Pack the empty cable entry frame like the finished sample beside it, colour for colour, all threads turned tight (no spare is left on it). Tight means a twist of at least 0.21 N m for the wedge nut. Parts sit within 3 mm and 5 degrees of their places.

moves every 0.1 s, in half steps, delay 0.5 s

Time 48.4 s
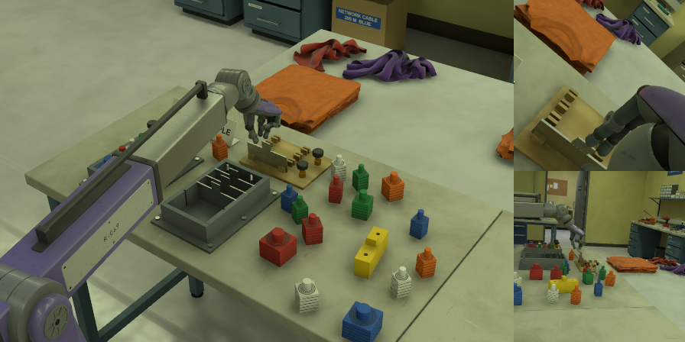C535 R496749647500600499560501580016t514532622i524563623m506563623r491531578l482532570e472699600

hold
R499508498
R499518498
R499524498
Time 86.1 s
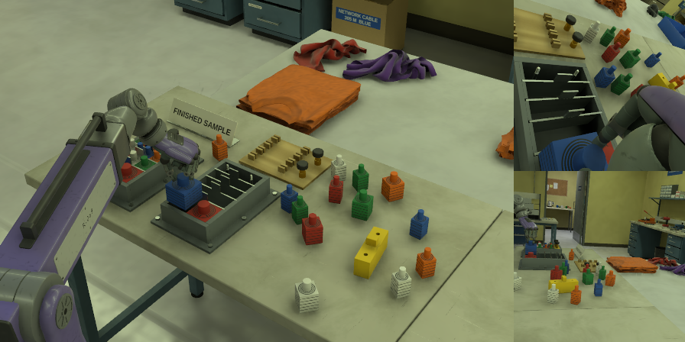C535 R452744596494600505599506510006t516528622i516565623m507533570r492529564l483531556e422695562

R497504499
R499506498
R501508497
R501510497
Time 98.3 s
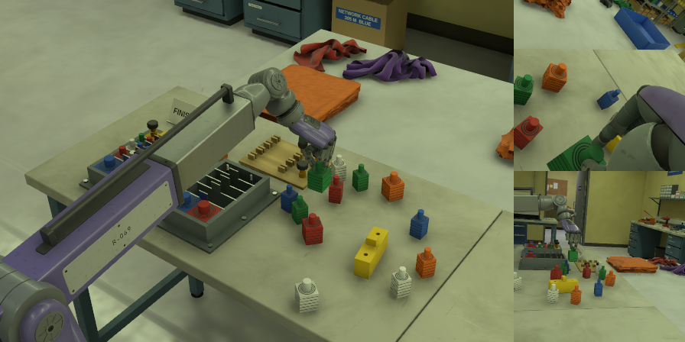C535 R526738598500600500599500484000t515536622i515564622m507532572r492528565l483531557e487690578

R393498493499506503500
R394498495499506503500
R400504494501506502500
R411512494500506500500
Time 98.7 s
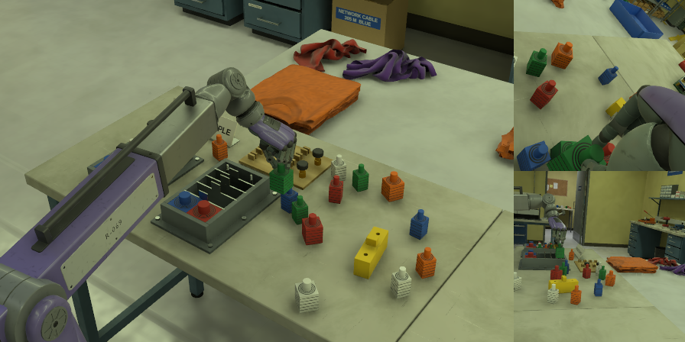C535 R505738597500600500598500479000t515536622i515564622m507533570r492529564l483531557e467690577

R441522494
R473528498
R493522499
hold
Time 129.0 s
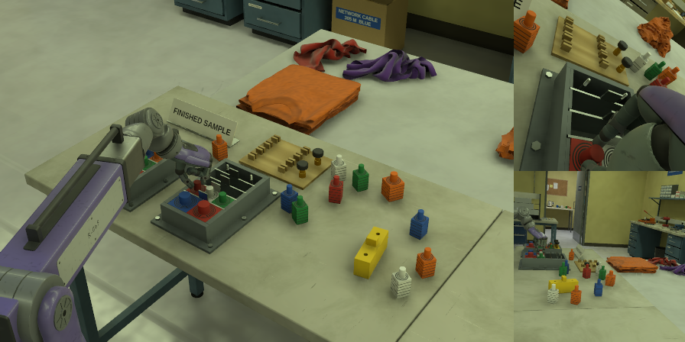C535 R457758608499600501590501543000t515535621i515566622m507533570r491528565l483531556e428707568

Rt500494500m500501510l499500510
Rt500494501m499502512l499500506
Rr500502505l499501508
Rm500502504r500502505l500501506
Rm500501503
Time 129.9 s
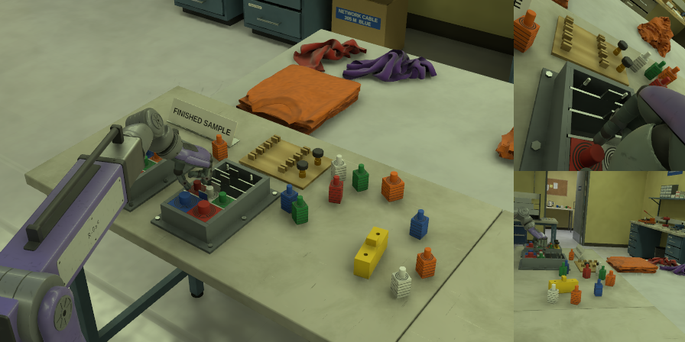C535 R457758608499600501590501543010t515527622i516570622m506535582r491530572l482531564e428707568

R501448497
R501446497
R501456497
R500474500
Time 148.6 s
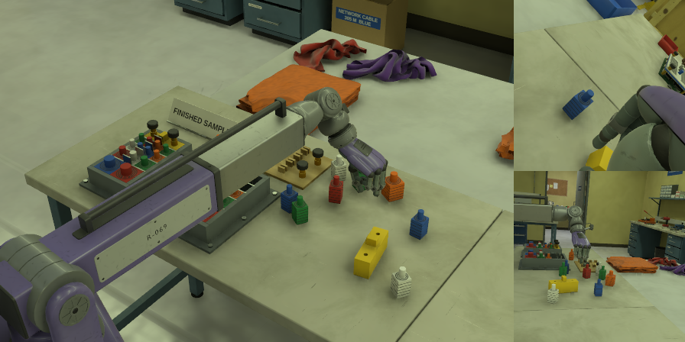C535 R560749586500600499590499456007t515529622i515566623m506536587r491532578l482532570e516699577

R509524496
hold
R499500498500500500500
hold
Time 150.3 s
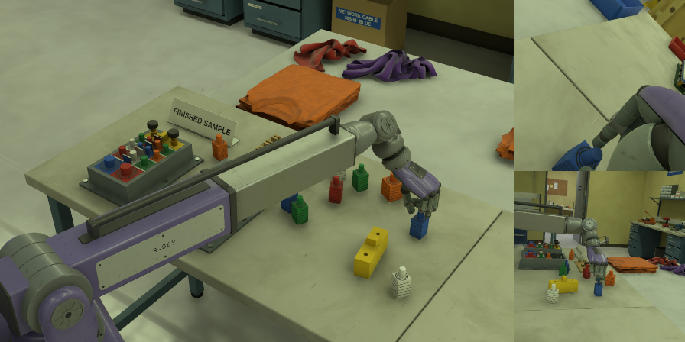C535 R586760580500600500590500456007t515529622i515566623m506536587r491532578l482532570e540709573

Ri500502500
Rt500499500i499506501
Rt500503498i500501500m500499498r500499498l501500499
Rt500508497i500494499m500498496r501499496l501499496
Rt501508497m500498496l502499496
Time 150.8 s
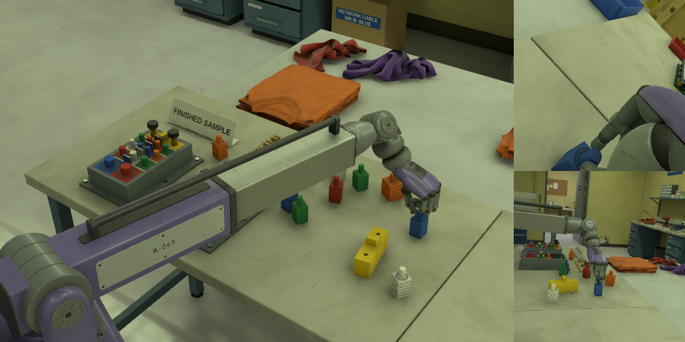C535 R586760580499600500590500456000t515534622i516562622m506536587r491532578l482532570e540709573

Rm500498496r500499496l502499496
R499488498i501495499m501498496r500499496l502500496
R499474498m501499496r500499496l501499496
R497448497m500499496r500499496l501499496
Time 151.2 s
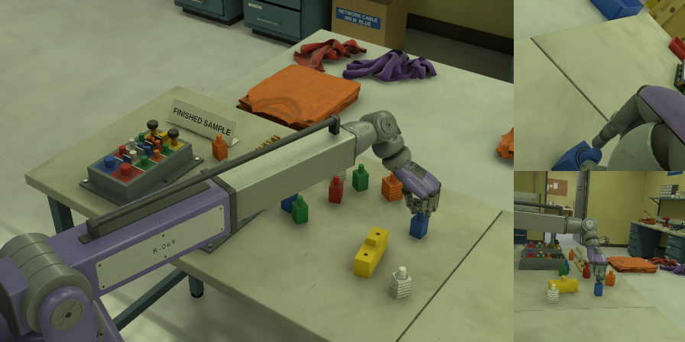C535 R586760580499600500590500456000t515536621i516565622m506536586r491531578l482532569e540709573

R493420499m500499496r500499496l500499496
R474408505499498498500m500499496r500499496
R446416510m500499496r500499496
R418438517500498500500m500499496r500499496l500501499
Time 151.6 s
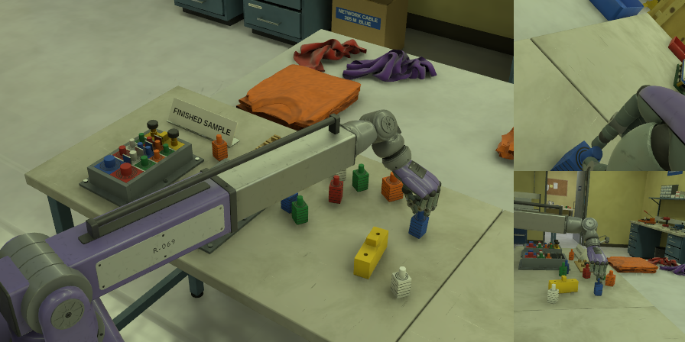C535 R586759580500600500590500456000t516538621i516563622m507534581r492530573l484531564e540708573

R402466519
R393488523m500500497r500500496l500501499
R391496524500498500500
R388498523
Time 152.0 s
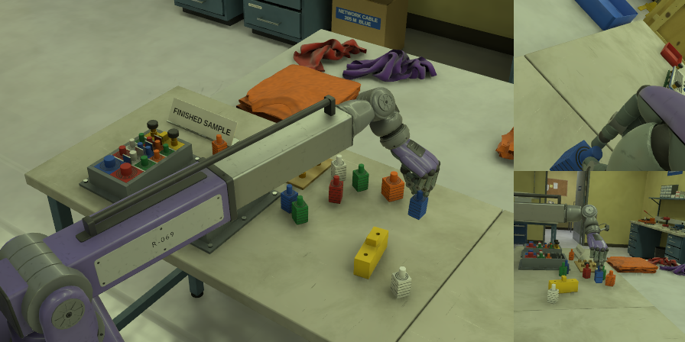C535 R583744581500600500590500456000t516538621i516563622m507533576r492529569l484530559e538696573

R390498522t500504499m500500498r500500497
R388498523
R389498525501498502500
R389498525
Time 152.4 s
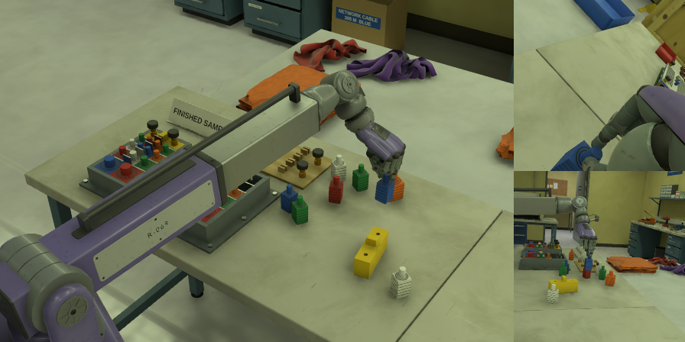C535 R563738586500600500590500457000t516538621i516563622m507532572r492528566l483531557e521690576

R391498524t500505498r500501498
R390498522t501505498
R388498523501498502500
R389496525
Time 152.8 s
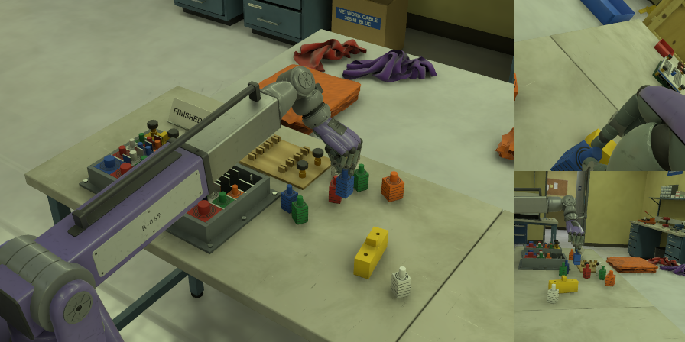C535 R540738592501600500591499458000t515538621i516563622m507532570r492528564l483531557e500690580

R391496524
R391498524
R391498524
R391498524501498502500
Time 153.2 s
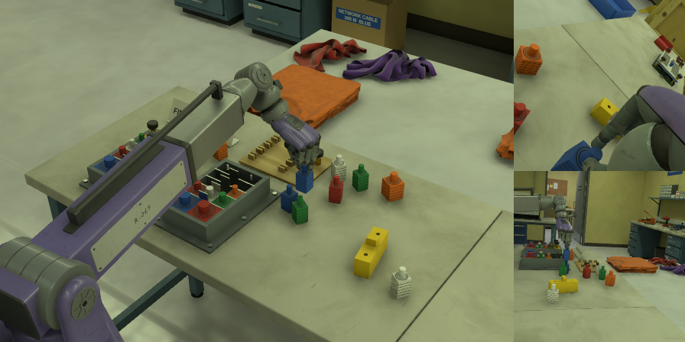C535 R518738597501600500591499458000t515538621i516563622m507532570r492529564l483531557e481690583

R397498524
R413498519
R438500513
R466502508
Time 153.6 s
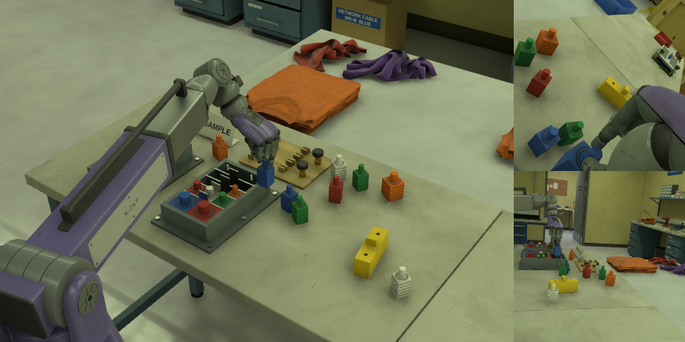C535 R495738603501600500591499459000t515538621i516563622m507532570r492529564l483531557e461690587

R486500502498498501500
R497498499
hold
hold
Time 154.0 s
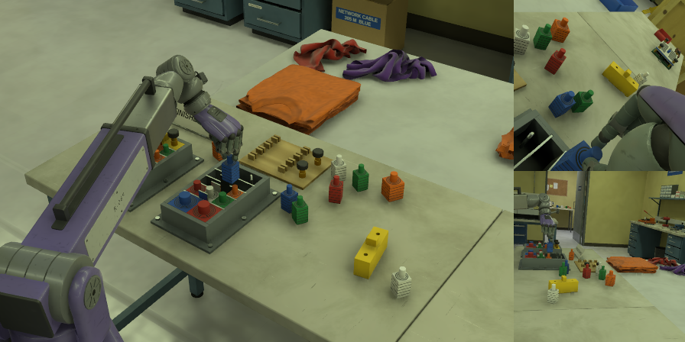C535 R476738607501600500592500460000t515538621i516563622m507532570r492529564l483531557e444690590

hold
R501498497500502500500
R504500498499506498500
R504500500497508497500
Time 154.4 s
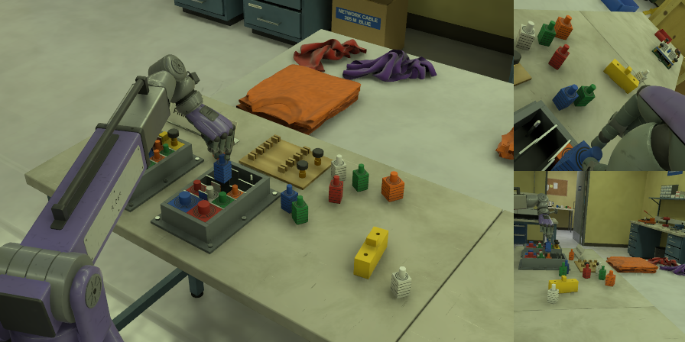C535 R473738608500600499592499461000t515538621i516563622m507532570r492529564l483531557e440691591

R502500499497506497500
R501502497
R501506497
R501508497
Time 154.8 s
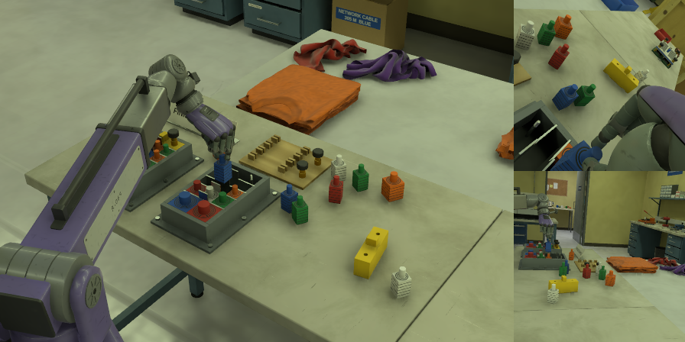C535 R473738608500600499592499460000t515538621i516563622m507532570r492529564l483531557e440691591

R499510498
R499510498
R501510497
R501508497
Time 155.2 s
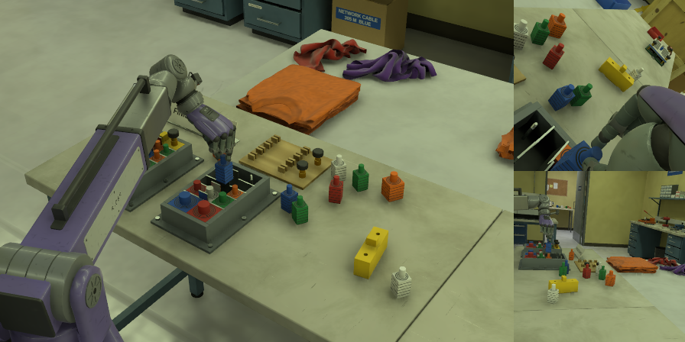C535 R474739608502600498590497457000t515538621i516563622m507532570r492529564l483531557e440691593

R501508497
R499508498
R499510498
R499510498
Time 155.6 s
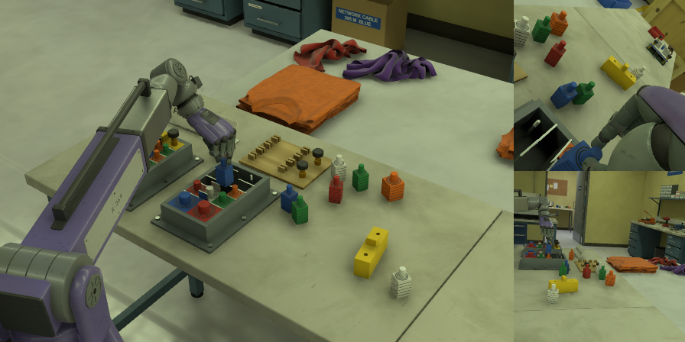C535 R474741608502600498590497457000t515538621i516563622m507532570r492529564l483531557e440693594

R501510497
R501510497
R501510497
R499510498
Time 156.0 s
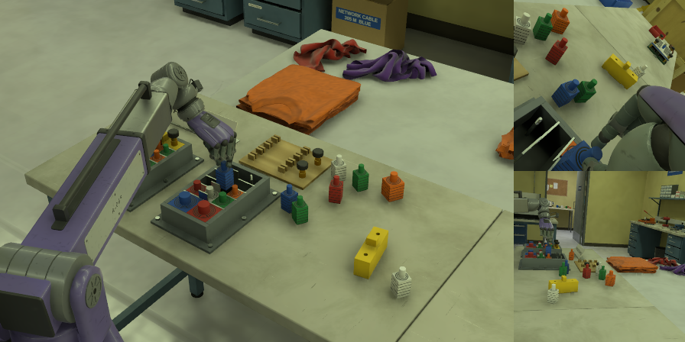C535 R474743608502600498590497457000t515538621i516563622m507532570r492529564l483531557e440695593

R499508498
R499508498
R501508497
R501510497
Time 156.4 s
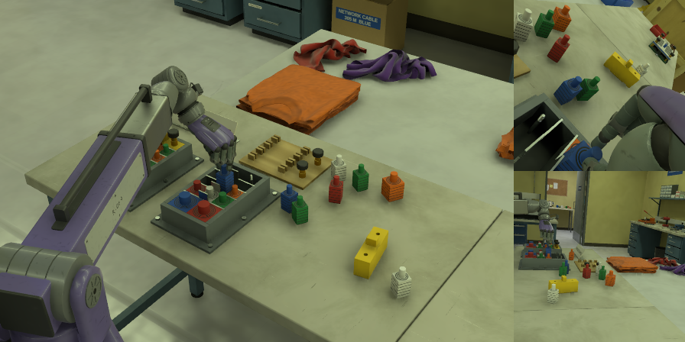C535 R474746608502600498590497457000t515538621i516563622m507532570r492529564l483531557e440697593

R501510497
R501510497
R499510498
R499510498
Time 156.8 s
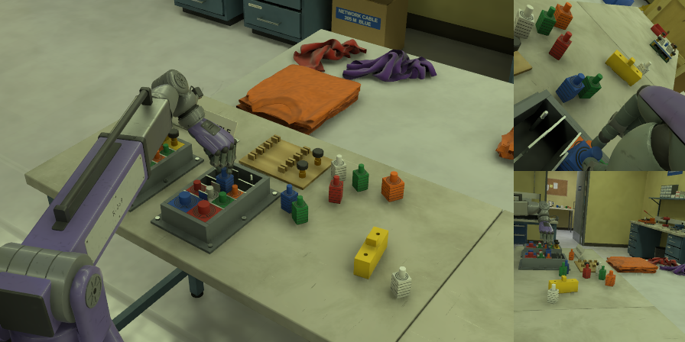C535 R474748608502600498590497457000t515538621i516563622m507532570r492529564l483531557e440699593

R499510498
R501508497499500498500
R501508497
R501510497
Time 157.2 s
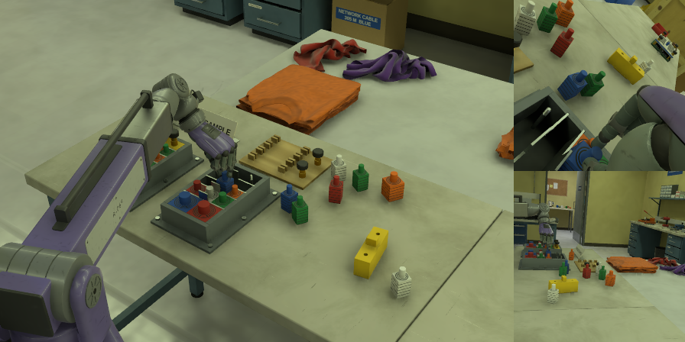C535 R474751608502600498590497457000t515538621i516563622m507532570r492529564l483531557e440701593

R501510497
R499510498
R499510498
R499510498
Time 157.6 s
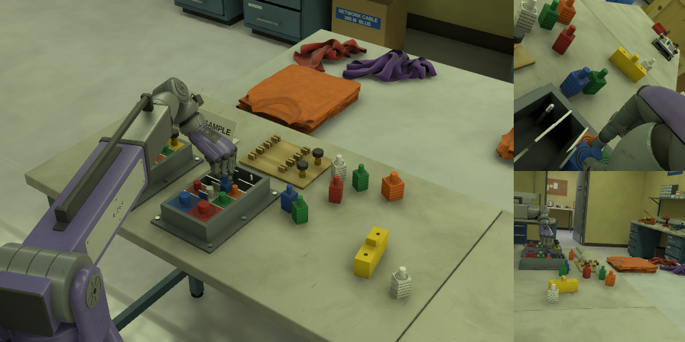C535 R474753608503600497590496457000t515538621i516563622m507532570r492529564l483531557e440704593

R501508497
R501508497
R501506497
R499506498
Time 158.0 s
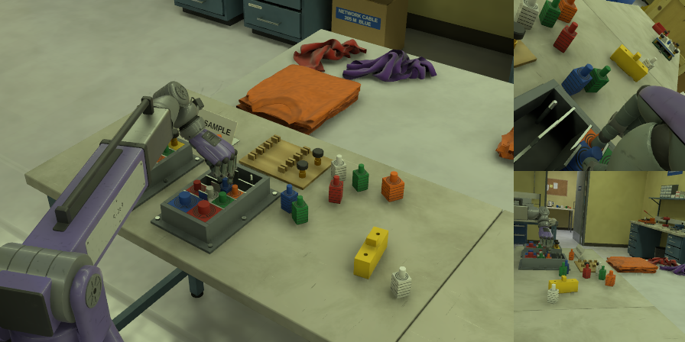C535 R474756608503600497590496457000t515538621i516563622m507532570r492529564l483531557e440706594

hold
R501498497
hold
hold
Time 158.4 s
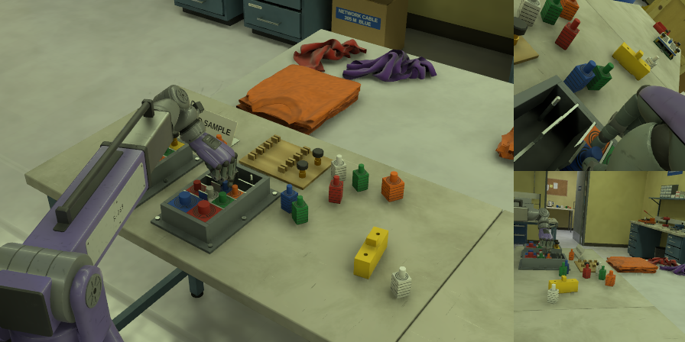C535 R474758608503600497590496457000t515538621i516563622m507532570r492529564l483531557e440708594

hold
hold
hold
Rt500503499i500496499
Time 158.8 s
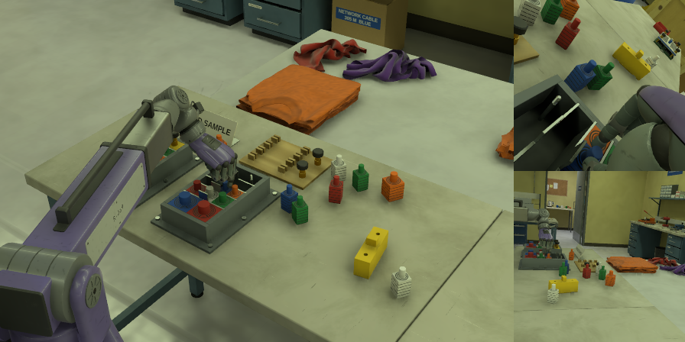C535 R474758608503600497590496457000t515538621i516563622m507532570r492529564l483531557e440708594

Rt500501500i500499500r500500499
Rt500499500i500501500r500500501l500500501
Rr499500500l499500500
Rt500499500i500501500r500500499l500500499
R499498498t500499500i500501500r500500499l501500500
Ri500501500l501500500
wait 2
R501484497t500497500i500502500m500500504r500500503l500500502
R506468498t500494501i499503501m500501507l500500509
R525454498t500494501m500500509r499501509l500500507
R550454496500502500500t500495501m499503510r499501506l500501510
R579470493501504502500i500499500r499501504l500501506
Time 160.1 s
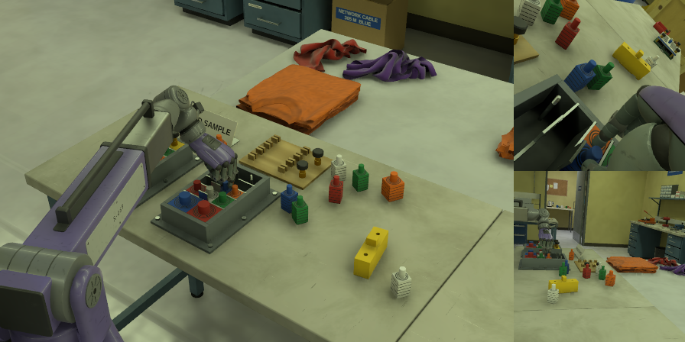C535 R474758608503600497590496457000t515536621i516565622m507532570r493529564l483531556e440708594

R599486493503504501500m500503506r500501503l500501506
R608496494503502501500t500499500r500501503l500501502
R605500493503502501500m500501503r500501503l500501502
R601504492503502501500r499501503l500501502
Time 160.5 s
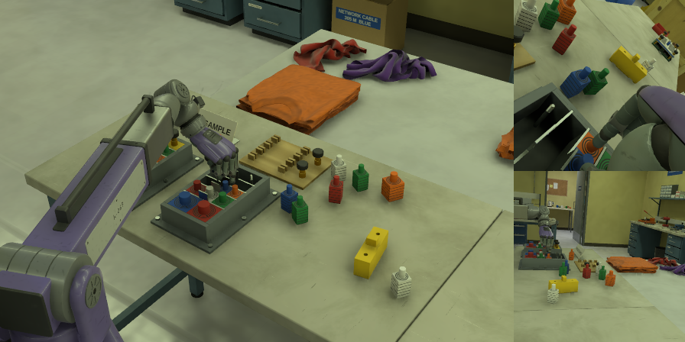C535 R475753608503600497590496457004t515531621i515568623m507533576r492529569l482531562e441703594

R590510493503502501500
R559520495
R527528497
R506520498l501500501
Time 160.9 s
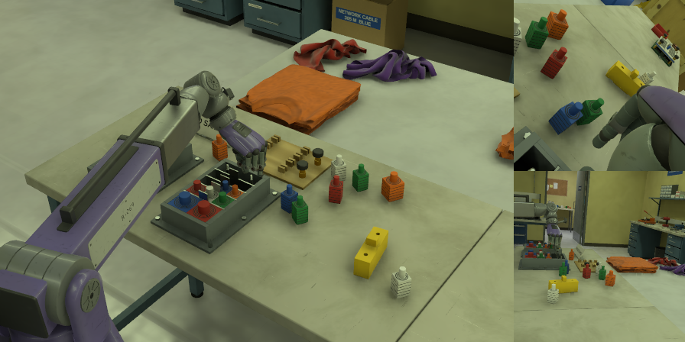C535 R494749607501600498589498455008t515529622i515567623m507535585r492531575l482531568e458700594

hold
hold
R499498498
hold
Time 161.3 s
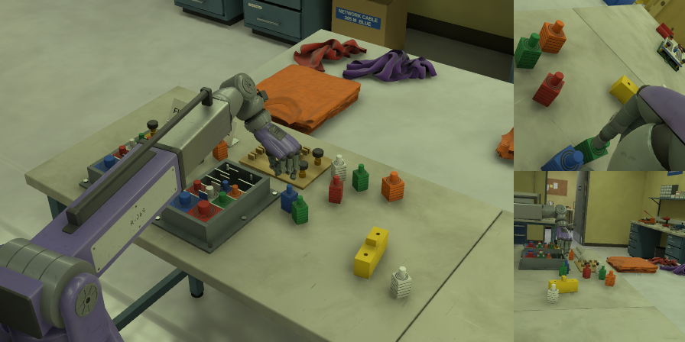C535 R512751606500600499589500454008t515528622i515567623m506536586r491531578l481532570e474701593

R499504498
R499514498500502500500
R501522497
R501526497503502501500
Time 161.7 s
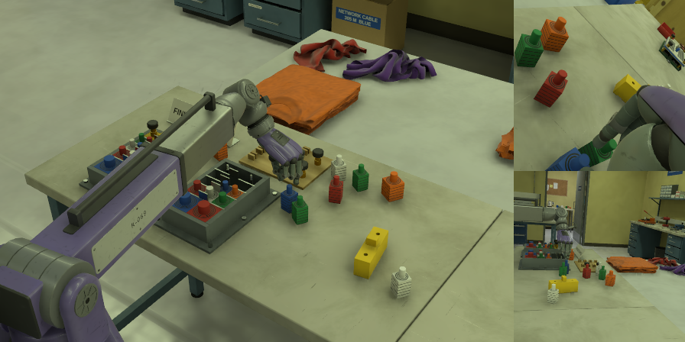C535 R512754606500600499589500454008t515528622i515567623m506536586r491532579l482532571e474704593

R501520497
hold
hold
R499498498
hold
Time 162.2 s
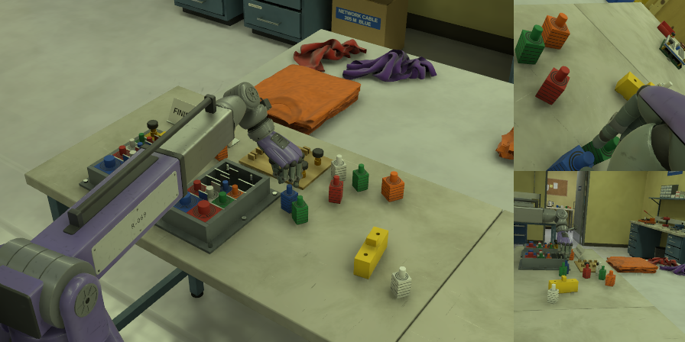C535 R512757606500600499588499453008t515528622i515567623m506536586r491532579l482532571e475706594

Rt500502500i500498500
Rt500505500i500494499
hold
Rt500504500i501496499
Rt500504500i500501500
Rt500504500
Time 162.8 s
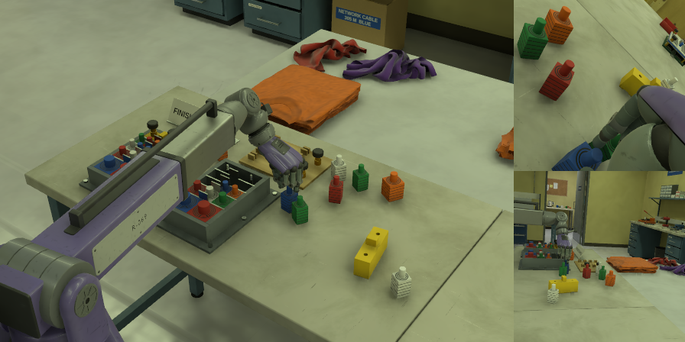C535 R512760606500600500588500452008t515528622i515567623m506536586r491532579l482532571e475709593

Rt500504500i499503501
Rt500504500
Rt500504500
Rt500505500i500497500
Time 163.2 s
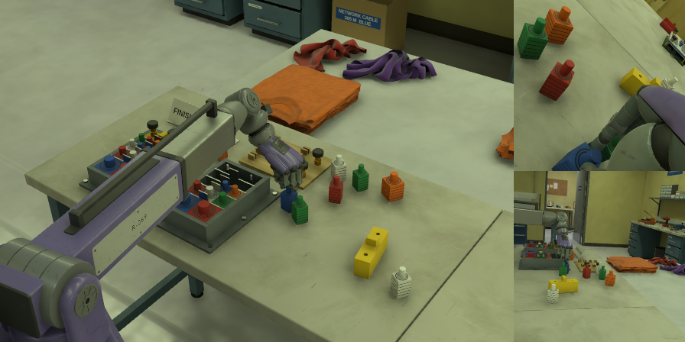C535 R512760606500600500588500452000t515533622i516561622m506536586r491532579l482532571e475709593

Rt500499500i501495500
Rt500502499i500498500r500500499
Rt501508497i501495499m500499498r500499497l501500498
Rt501512496i501493499m500498496r500499496l502499496
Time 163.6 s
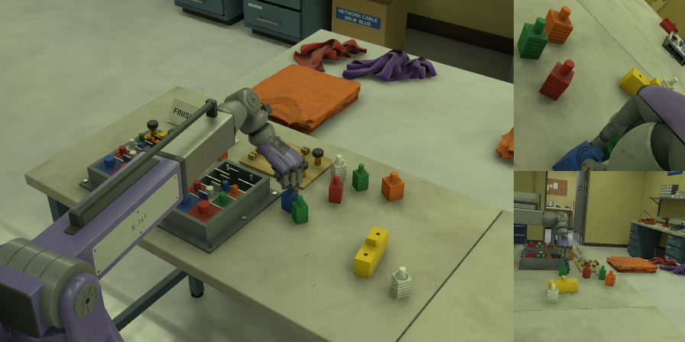C535 R512760606500600500588500452000t515537622i515565623m506536586r491532579l482532571e475709593

Rt501510496m500498496r500499496
Ri501492498m500498496r500499496l502499496
R499494498i501491498m500498496r500499496l501499496
R499482498m501498496r500499496l501499496
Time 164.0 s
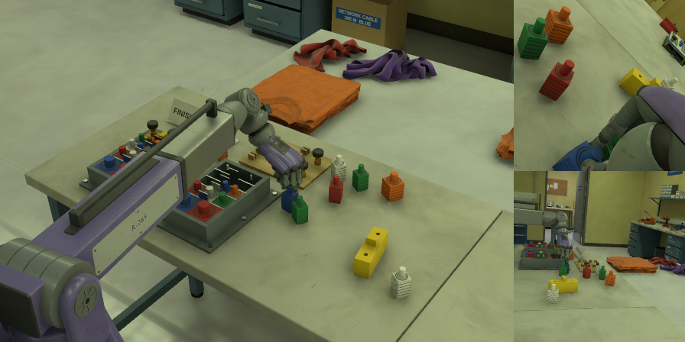C535 R512760606500600500588500452000t515537622i516564622m506536586r491532579l482532571e475709593

R499464498500498500500m501499496r500499496l501499496
R497436497500496500500m500499496r500499496l501500497
R488414498500494500500m500499496r500499496l501500497
R462412503500492500500m500499496r500499496
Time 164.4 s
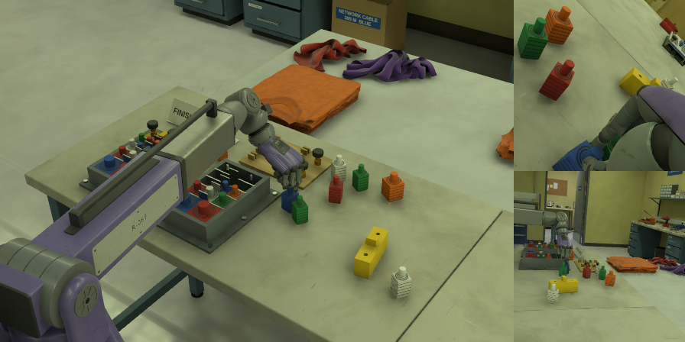C535 R512760606500600500588500452000t515539622i516564622m506535583r491530575l483531565e475709593

R435426506500492500500m500499496r500499496l500501498
R411452509500492500500m500499496r500500496
R396474511500492500500m500499496r500500496l500501499
R392492513500492500500m500499496
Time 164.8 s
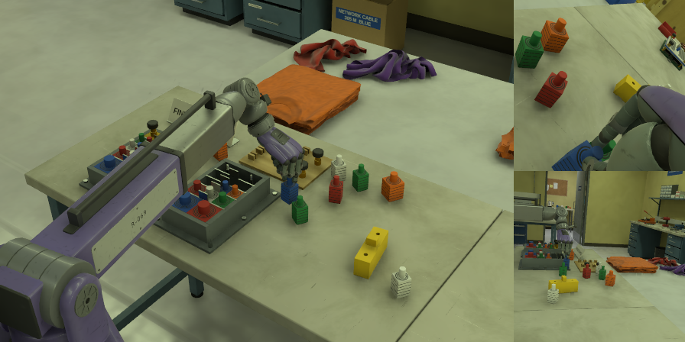C535 R512751606500600500589500454000t515539622i516563622m507534579r491529570l484530561e475703593

R391496513500492500500
R394498512501492502500m500500497r500500497
R404500510501494502500
R427502507501496502500
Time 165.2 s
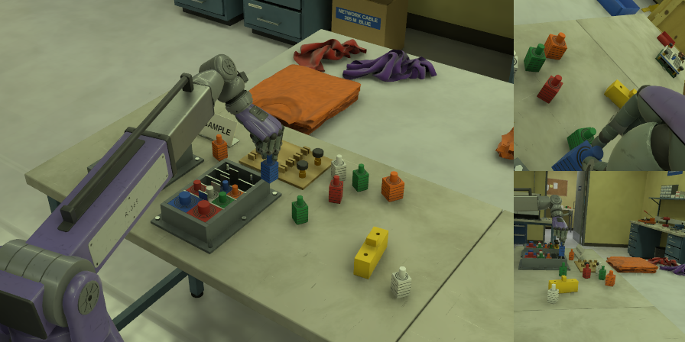C535 R498738608500600500591500459000t515539622i516563622m507533575r492528567l483531558e464691593

R452502505500496500500
R477500503
hold
hold
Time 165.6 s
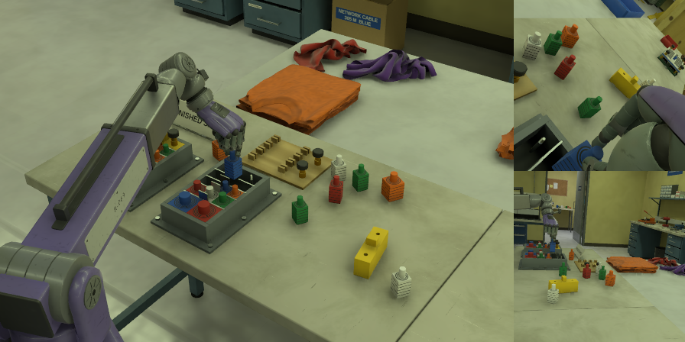C535 R476738611500600500593500464000t515539622i516563622m507532571r492528565l483531557e445690593

R501498497501500502500
hold
hold
R501500497497498499500
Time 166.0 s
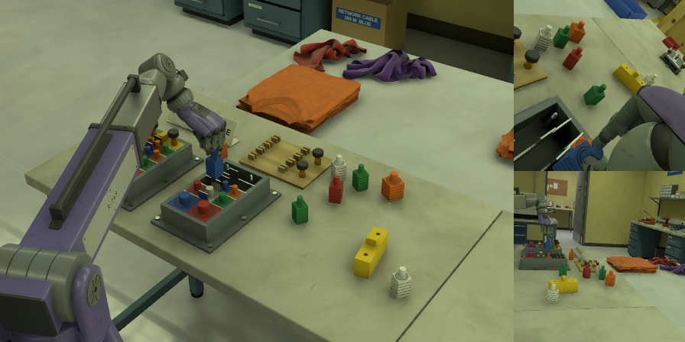C535 R467738613501600500594499466000t515539622i516563622m507532570r492528565l483531557e435691593

R499500498497494497500
R499500498496494495500
R499500498
R500504500
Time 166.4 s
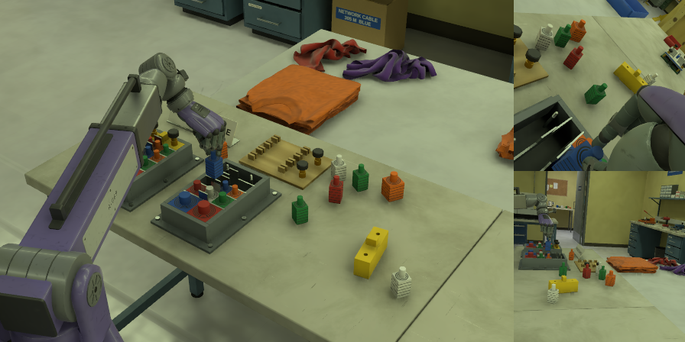C535 R467738613500600501594500466000t515539622i516563622m507532570r492528565l483531557e435690593

R499508498
R501510497
R501510497
R501510497
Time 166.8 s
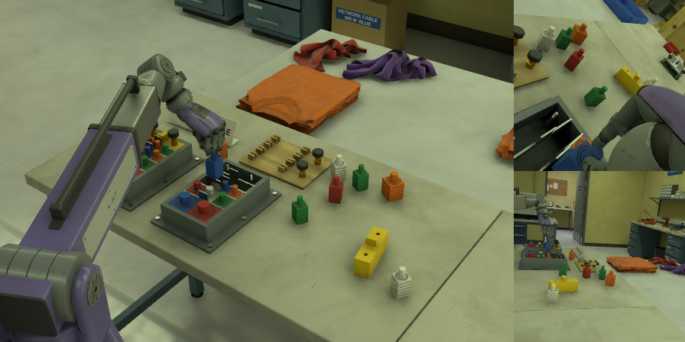C535 R467738613502600498595497469000t515539622i516563622m507532570r492528565l483531557e434691594

R499508498
R499508498
R499508498
R501510497
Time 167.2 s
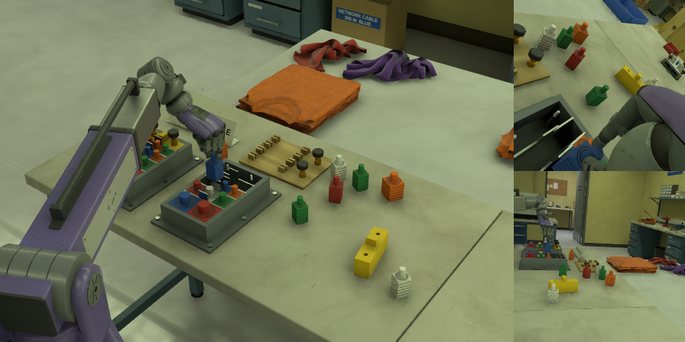C535 R467740613502600498595497469000t515539622i516563622m507532570r492528565l483531557e434693594

R501510497
R501510497
R499510498
R499510498
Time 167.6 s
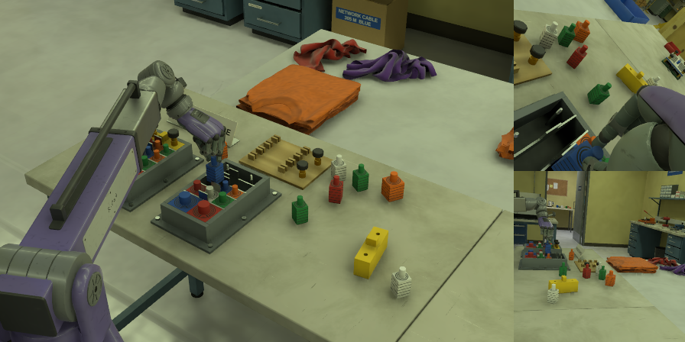C535 R467743613502600498595497469000t515539622i516563622m507532570r492528565l483531557e434695594

R501510497
R501508497
R501508497
R499508498
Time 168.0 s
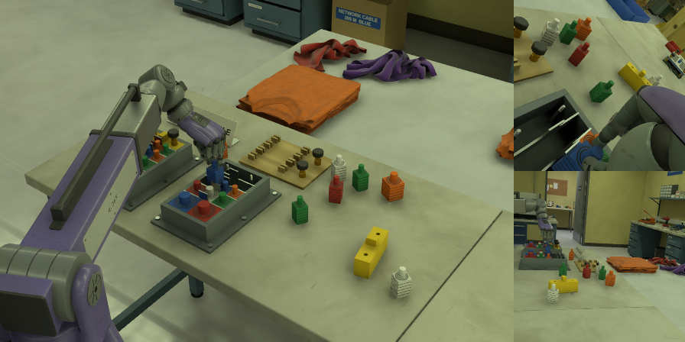C535 R467745613502600498595497469000t515539622i516563622m507532570r492528565l483531557e434697594

R499510498
R499510498
R501510497
R501510497
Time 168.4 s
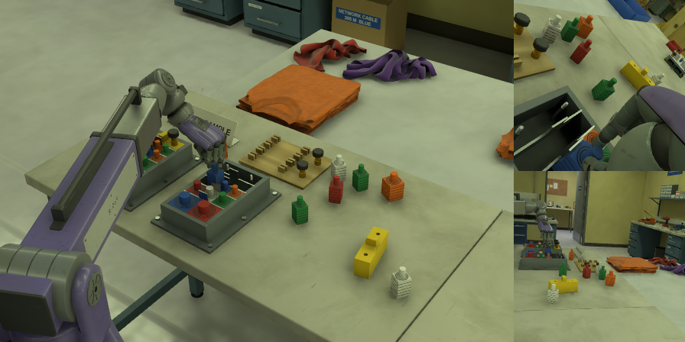C535 R467748613502600498595497469000t515539622i516563622m507532570r492528565l483531557e434699594

R501510497
R501508497
R499508498
R499510498499500498500
